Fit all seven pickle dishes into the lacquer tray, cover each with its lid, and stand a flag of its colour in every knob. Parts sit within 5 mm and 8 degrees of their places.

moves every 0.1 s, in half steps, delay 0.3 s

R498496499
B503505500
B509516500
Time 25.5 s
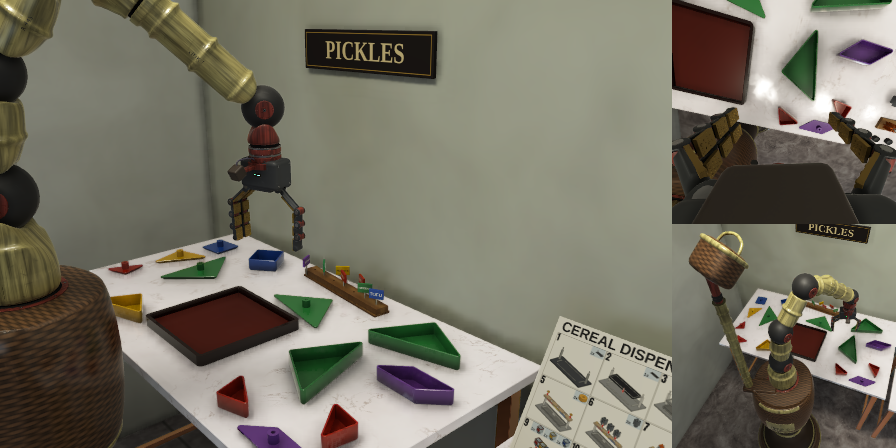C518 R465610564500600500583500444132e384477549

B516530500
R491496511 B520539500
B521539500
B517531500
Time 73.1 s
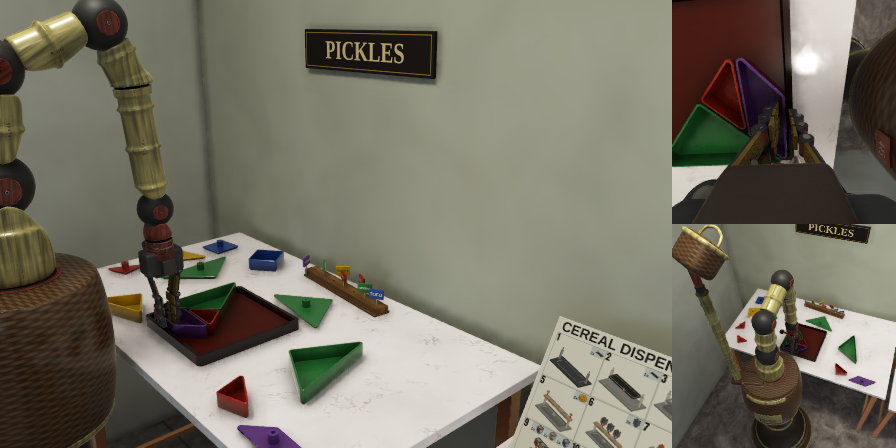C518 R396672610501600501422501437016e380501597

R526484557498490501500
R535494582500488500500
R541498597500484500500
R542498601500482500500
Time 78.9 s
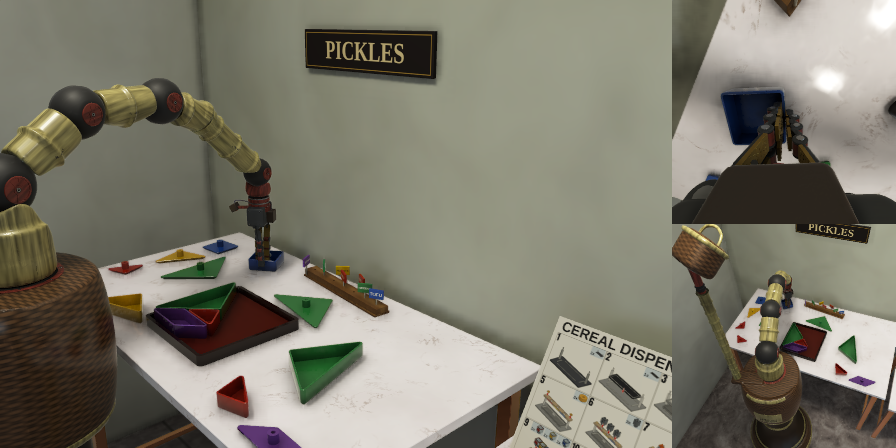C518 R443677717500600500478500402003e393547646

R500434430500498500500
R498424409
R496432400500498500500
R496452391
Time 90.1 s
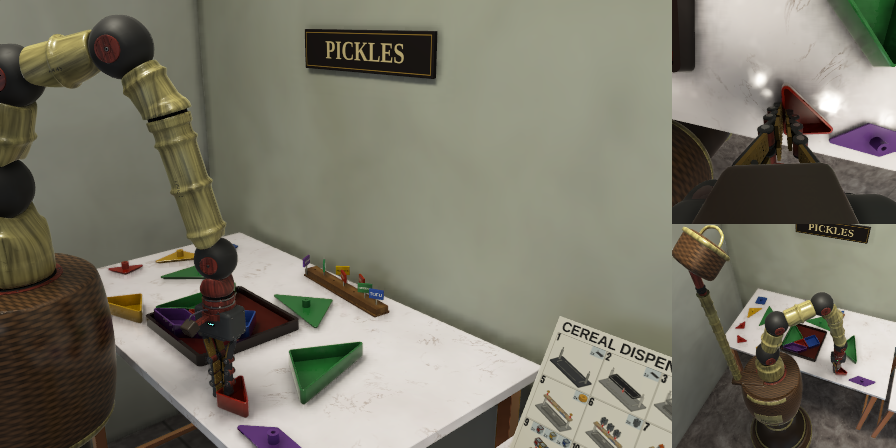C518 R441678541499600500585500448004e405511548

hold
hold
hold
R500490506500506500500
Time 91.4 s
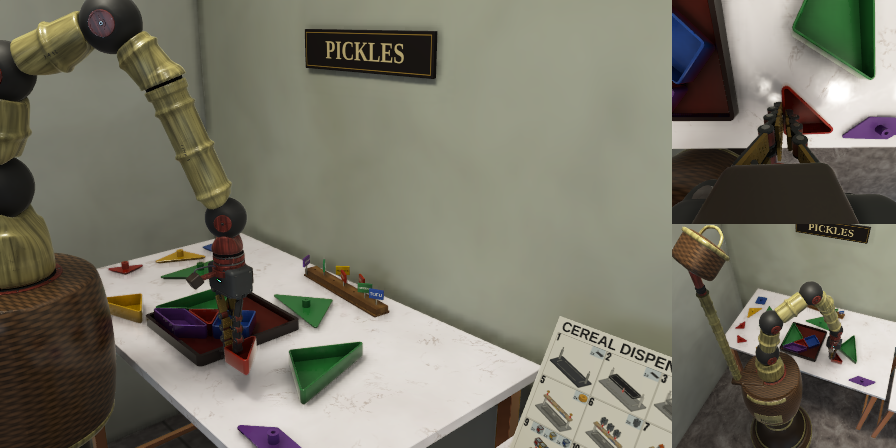C518 R446661565500600499563500422003e397500563

R521496617502538499500
R521496615502538499500
R518496613504538499500
R519496609504538499500
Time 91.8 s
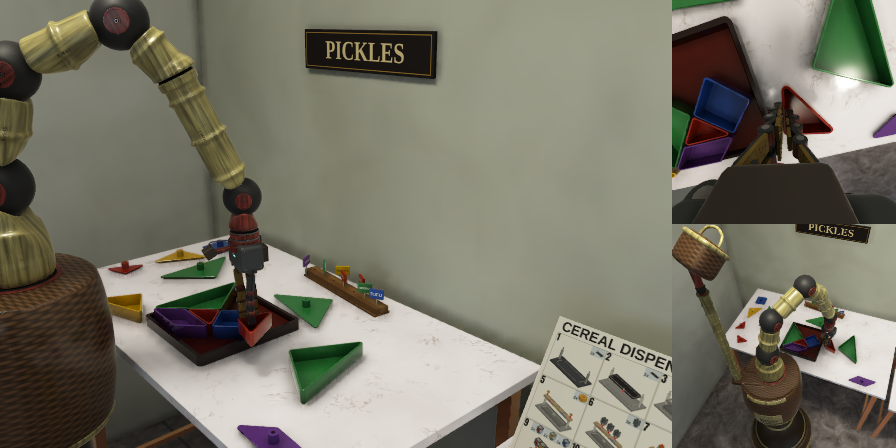C518 R451659586500600499542499409003e398500573

R515498593502538499500
R513498577502538499500
R509504556502534499500
R506510536502528499500
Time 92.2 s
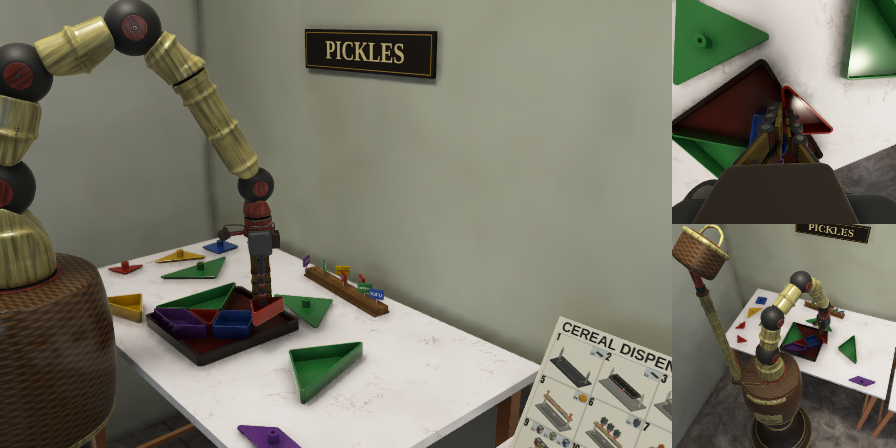C518 R455659609500600499516499401003e399503586

R501514518502518499500
R500512506
R498506501500502500500
hold
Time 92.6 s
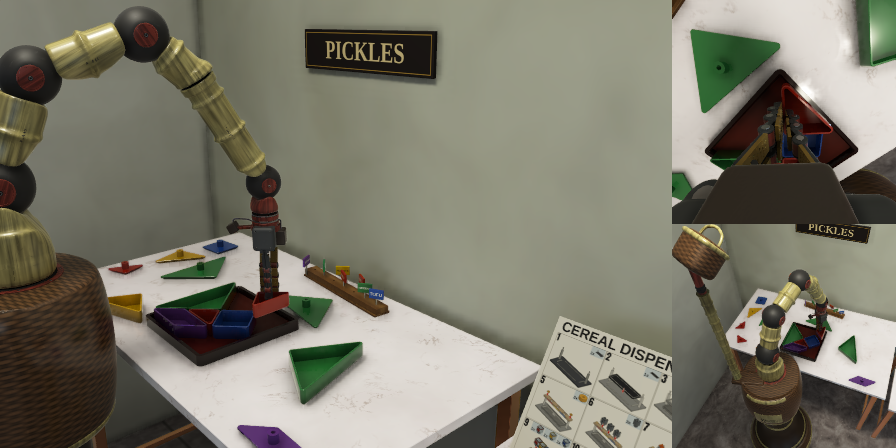C518 R458661619500600499493499400003e401507593

hold
hold
R496498499
R496504499
R496508499500502500500
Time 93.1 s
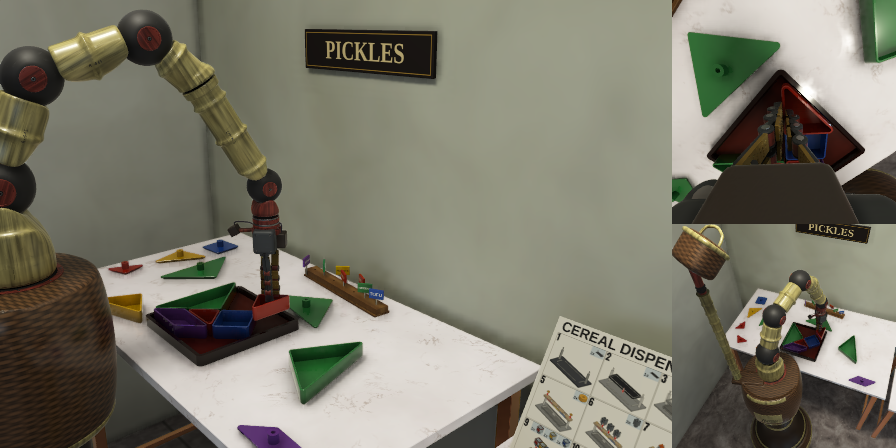C518 R458663620500600500491500400003e402509594

R498508501
R498506501
R496506499
R496508499
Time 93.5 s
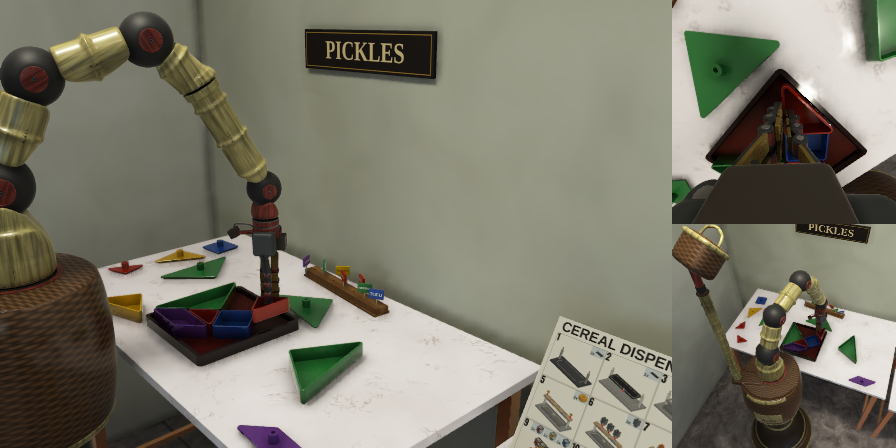C518 R457665620500600500490500400003e403510594

R496508499
R496508499
R494506500
R494506500
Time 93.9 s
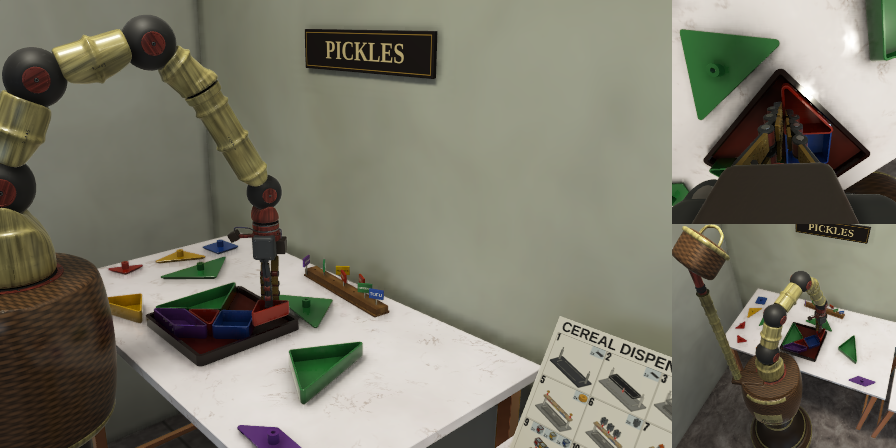C518 R457667620500600500490500401003e404511594

R494506500
R496508499
R496508499
R498508499
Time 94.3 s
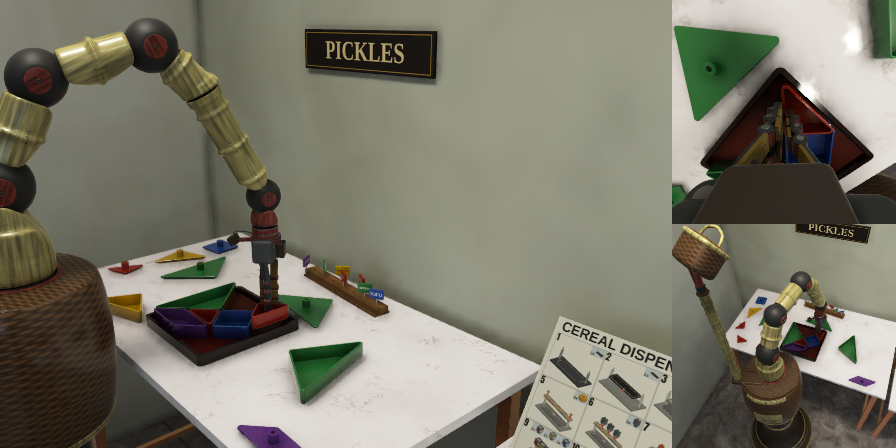C518 R457669620500600500490500401003e405513595

R498508499
R498508499
R498508499
R498506501
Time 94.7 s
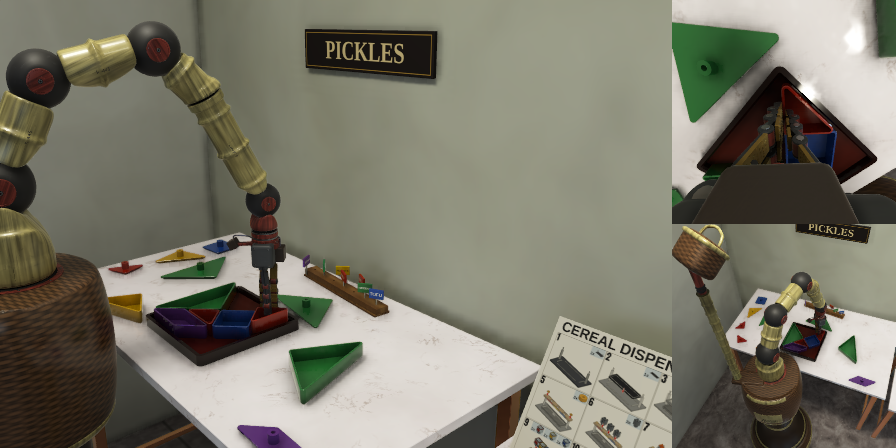C518 R456672620500600500490500401003e406514596

hold
R498498501499500498510
R498498499
hold
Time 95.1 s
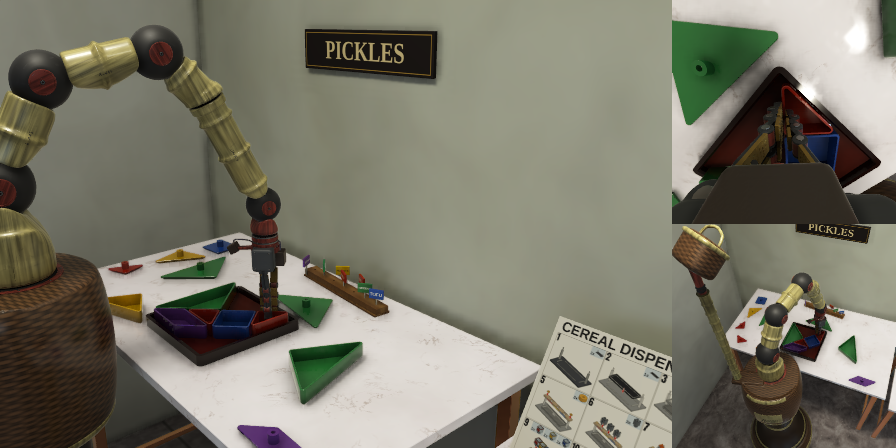C518 R456674620500600500490500401003e407516596

hold
hold
hold
hold
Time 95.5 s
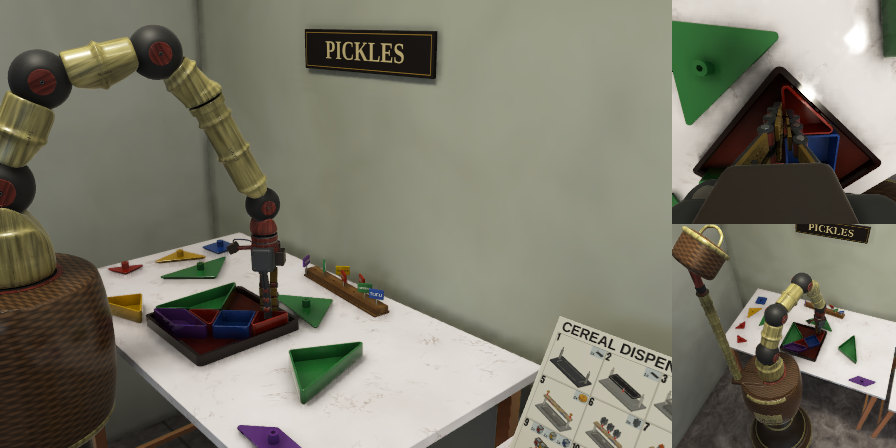C518 R456674620500600499490499401010e407516596

hold
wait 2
R498488501
R498476499500500500504
R498458499
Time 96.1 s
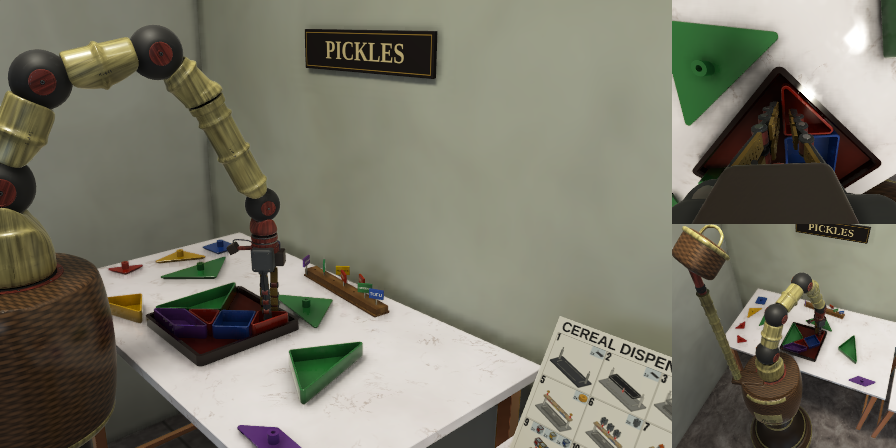C518 R456675620500600499490499401016e407516596

R499448496500496500500
R507452488500488500500
R517470473500478500500
R535486447500468500500
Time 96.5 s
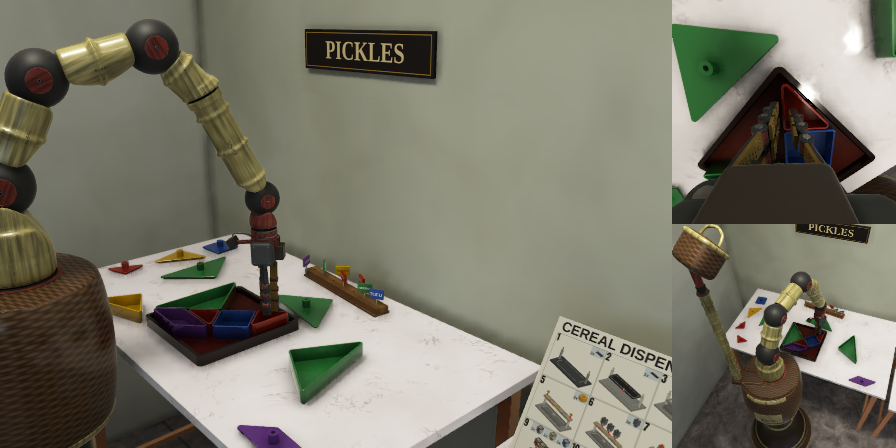C518 R456669620501600499490500400016e405513595

R550494424500462500500
R560498409500460500500
R564498406500460500500
R563496404500460500500
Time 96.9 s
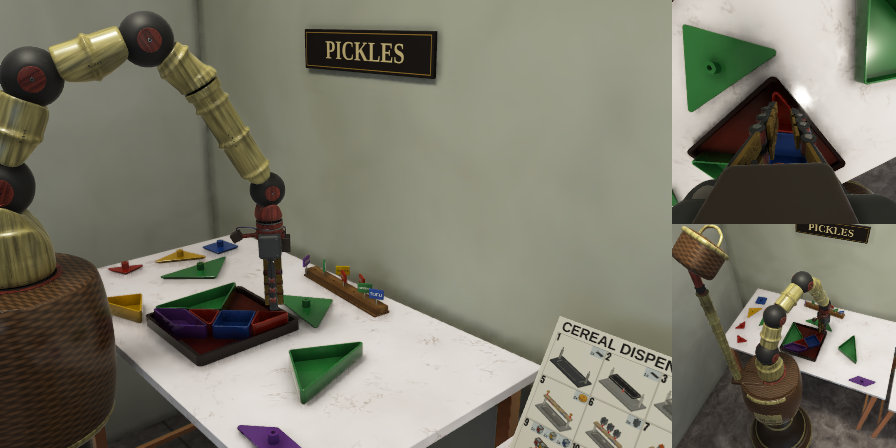C518 R462664612501600500509500400020e404509590

R563496404499460498500
R563498404498458499500
R564498406498458499500
R562496409499460498500
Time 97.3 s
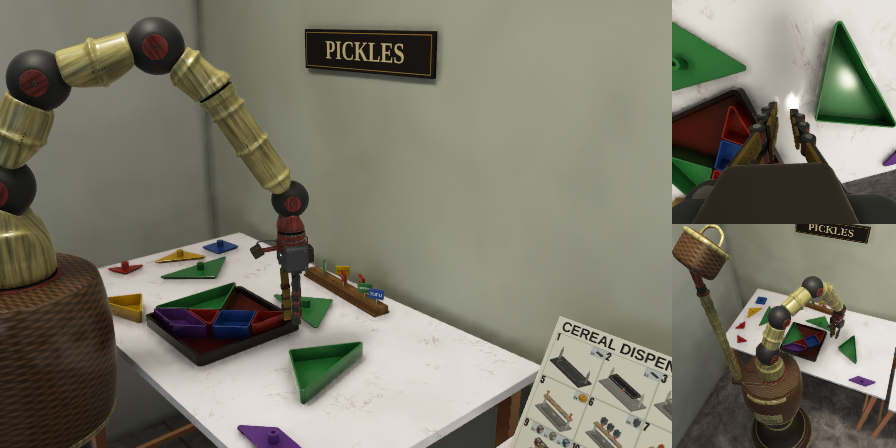C518 R476664592500600501537501407020e412512579

R558498414499460498500
R549496427498460499500
R538498442498460499500
R524504460499466498500
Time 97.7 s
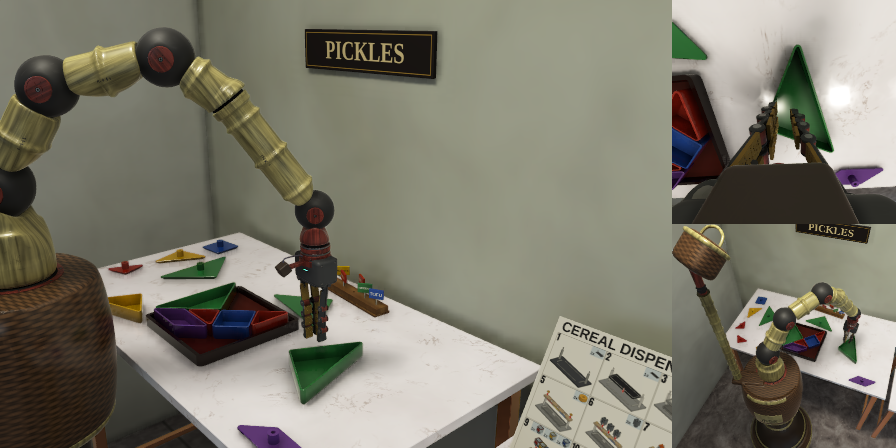C518 R489664572499600501563501422020e418517568

R514512475499472498500
R503516489498484499500
R501510498498494499500
R498504501499498498500
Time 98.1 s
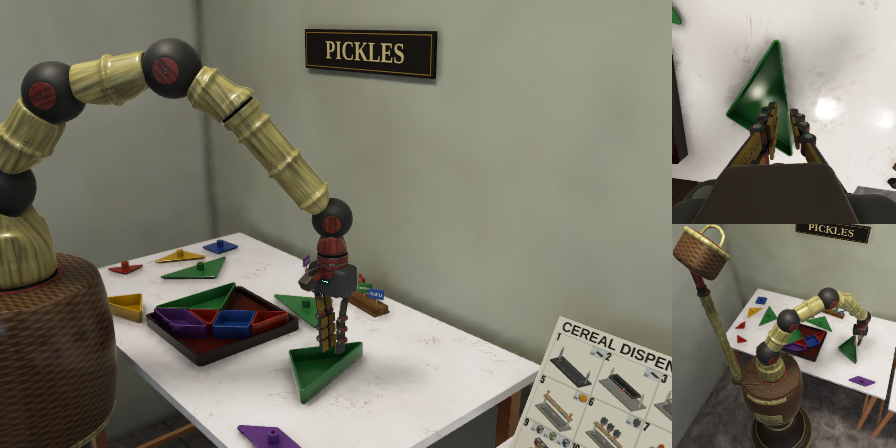C518 R497665561499600501581501442020e423521561

hold
R496496499
hold
hold
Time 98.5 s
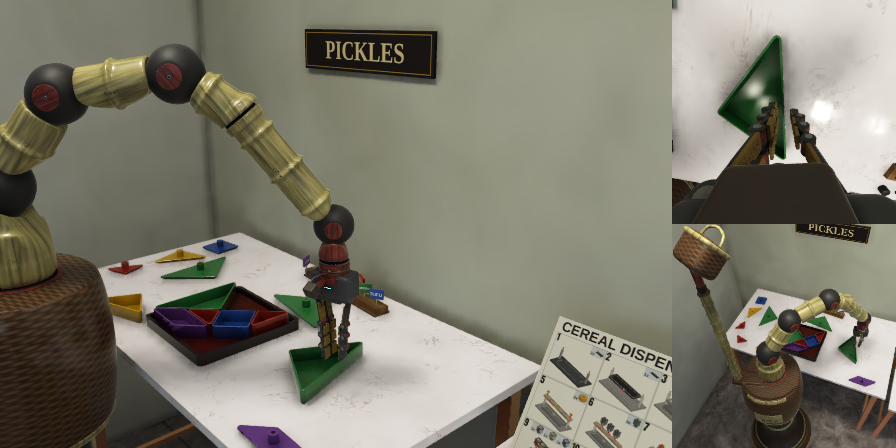C518 R498668560500600500584500446020e424524560

hold
R496506499
R494516500500502500500
R494528500
R498530501500500500492
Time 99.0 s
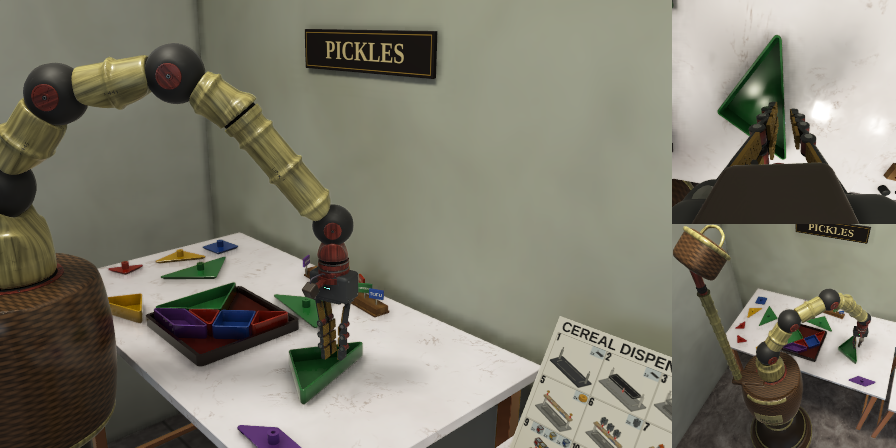C518 R498668560500600500584500446020e424524560

R496526499
R498516499
R498510499
R498510499
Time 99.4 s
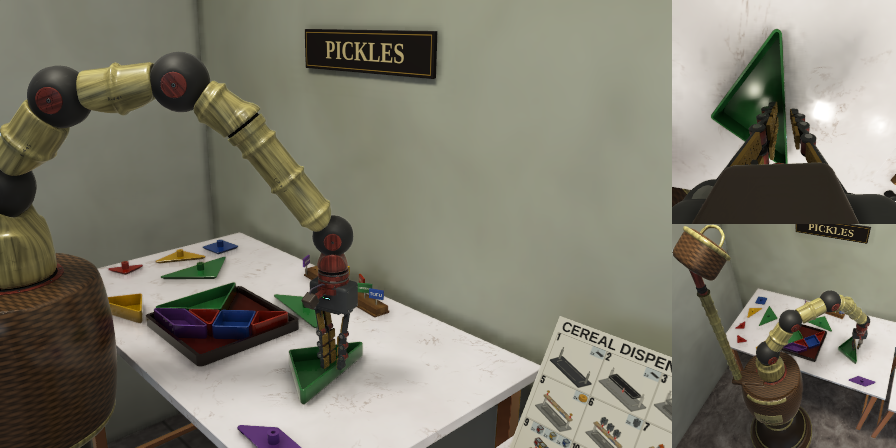C518 R497675560499600500584501446020e426528560

hold
hold
hold
R496496501500500500488
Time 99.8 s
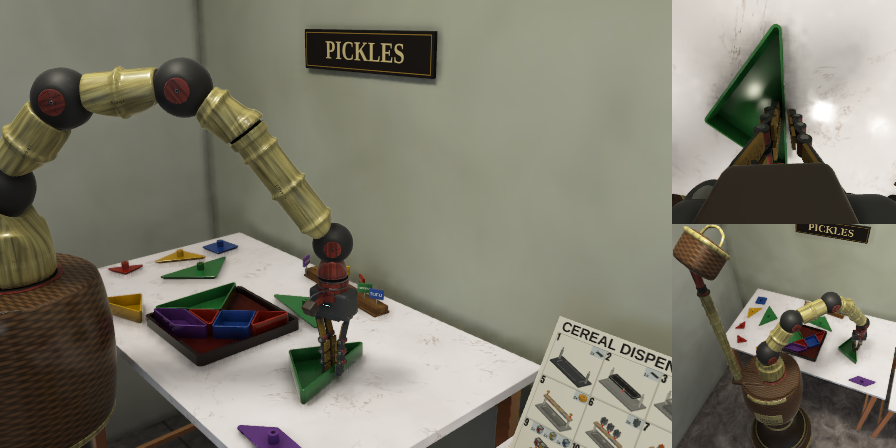C518 R497678560500600500584501446012e427530560

hold
hold
hold
hold
hold
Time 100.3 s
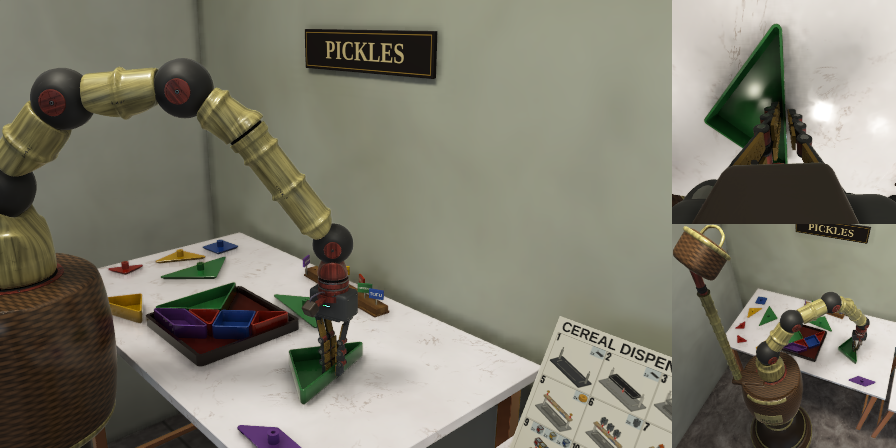C518 R497678560499600500584501446012e428530560

hold
hold
hold
hold
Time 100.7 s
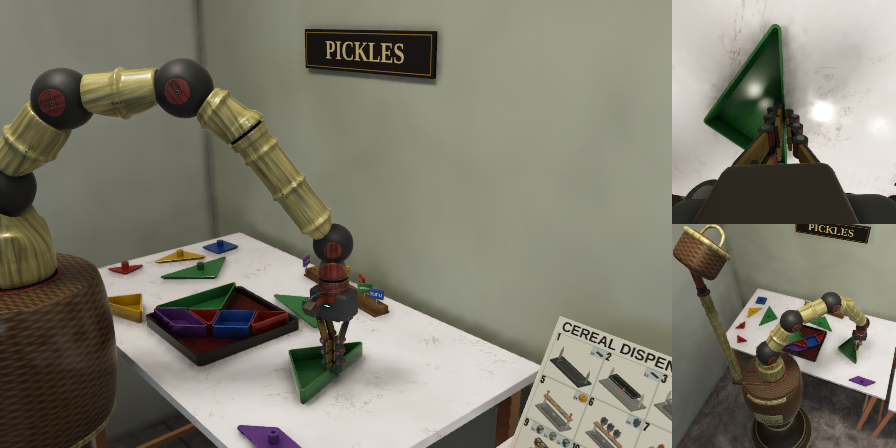C518 R497678560500600500584501446004e428530560

R495488503500496500500
R489478513500490500500
R478456535500480500500
R468438556500470500500
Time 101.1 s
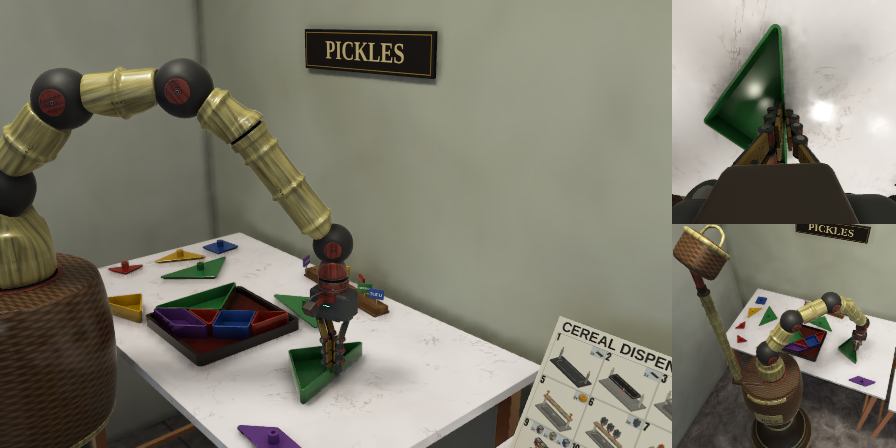C518 R497678560499600500584501446003e428530560

R459426571500468500500
R451432580501468502500
R449446586503468503500
R448462591503466503500
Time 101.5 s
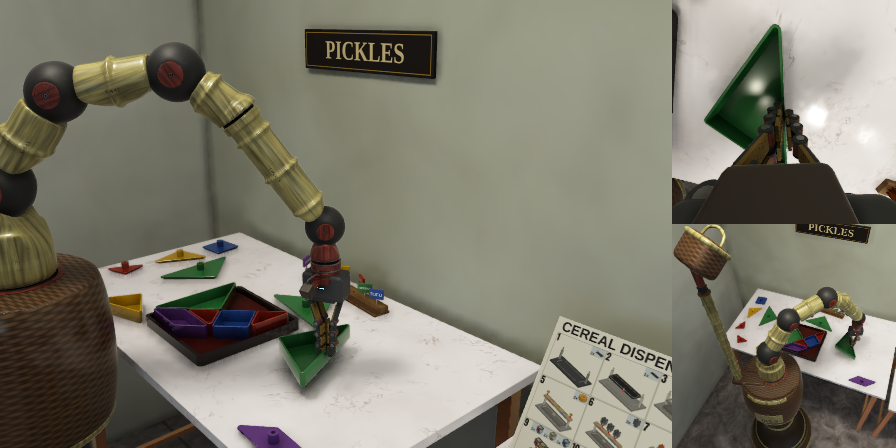C518 R493669569500600500592500461003e423523564

R447478595501466502500
R444490598501464502500
R442496599501464502500
R443494596502464501500
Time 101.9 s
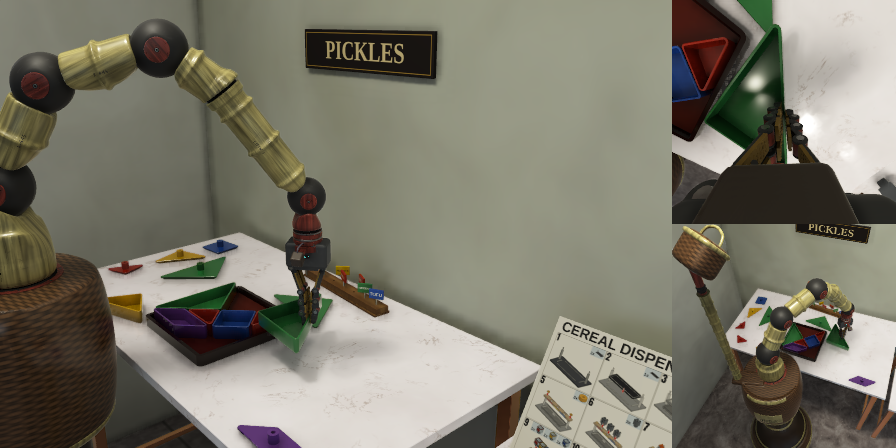C518 R482660588500600500599500484003e415513574

R443494596502464501500
R443494596501464504500
R444494598501464502500
R446494598501466502500
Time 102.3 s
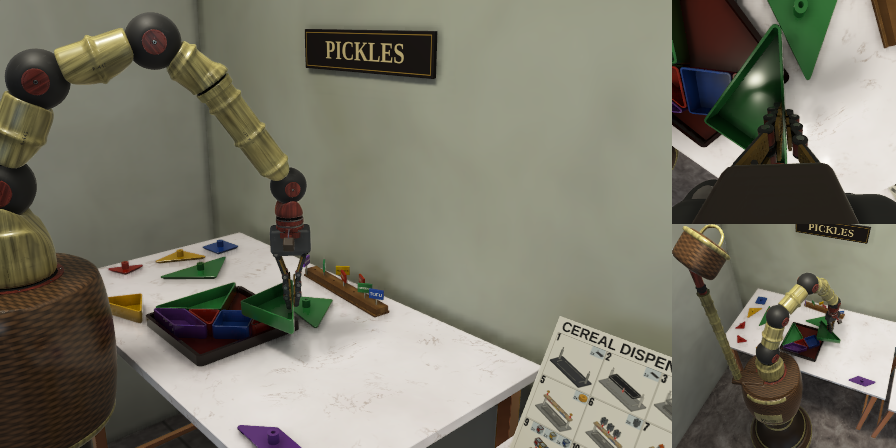C518 R471660608500600500599500511003e409510585

R446496591501466502500
R450496584501464502500
R459496569501464502500
R469496554501466502500
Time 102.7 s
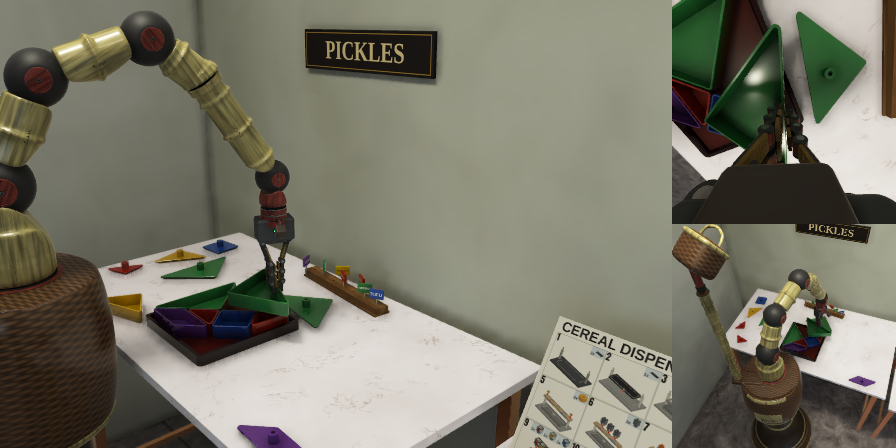C518 R460659629499600499593501536003e403509597

R478504535502472501500
R487512520502480501500
R493514506501490502500
R498508501
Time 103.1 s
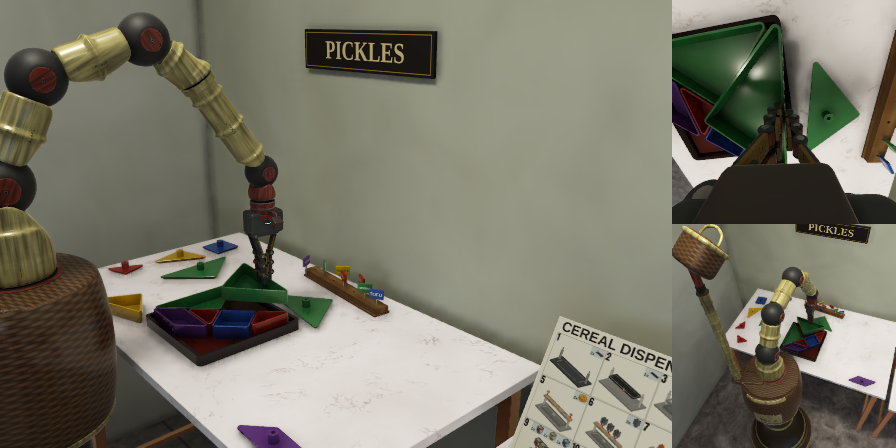C518 R452660643499600498581502558003e399510605

hold
R498496499500500500500
hold
hold
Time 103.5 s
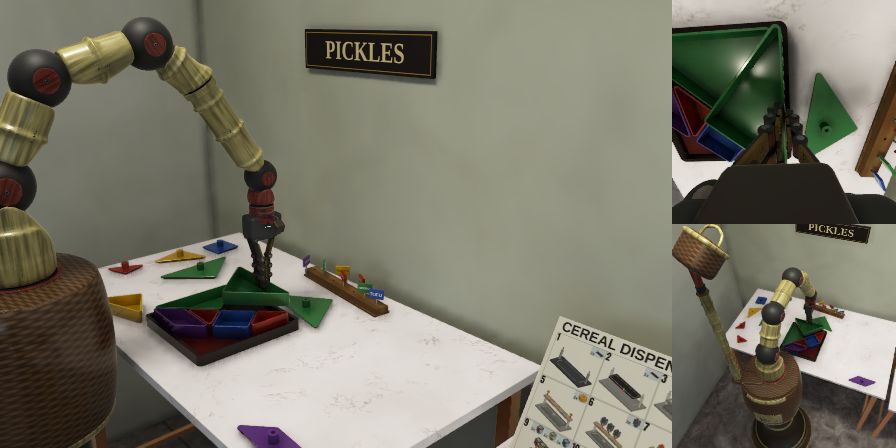C518 R452663645498600499577502564003e399512607

hold
R498498499498498501500
R498504499
R496506499
R498506499
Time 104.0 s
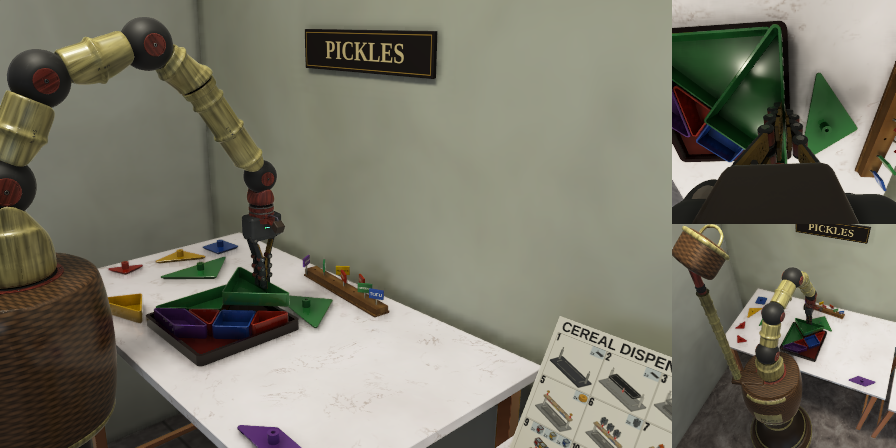C518 R451663645498600499577502564003e399512607

R498506499
R498508499
R496506499
R495506497
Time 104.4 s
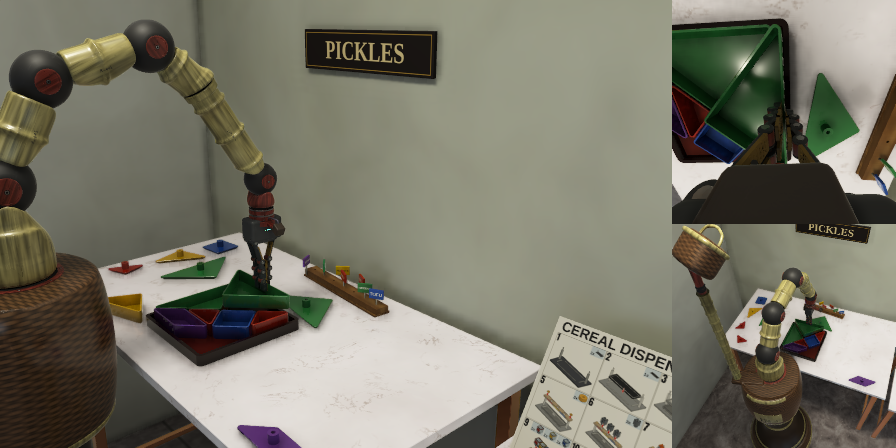C518 R451665645498600498577503564003e400514608

R495506497
R493506496
R495504497
R495506497
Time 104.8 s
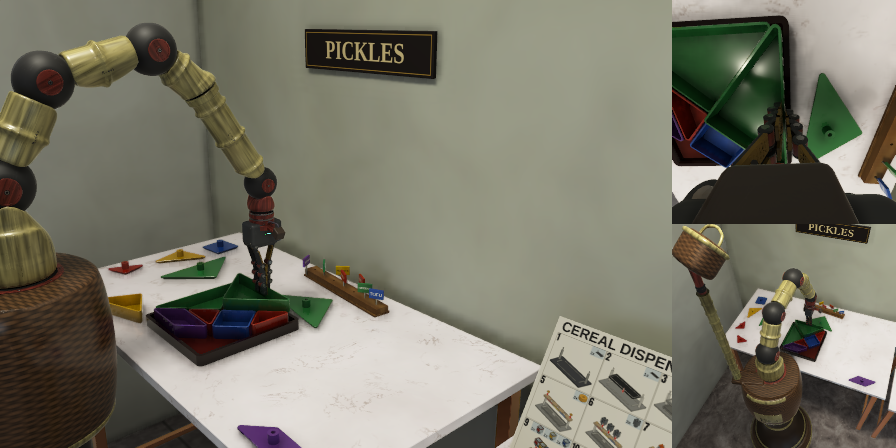C518 R451668645498600498577502564003e401515609

R498506499
R498506499
R498506501
R498506499
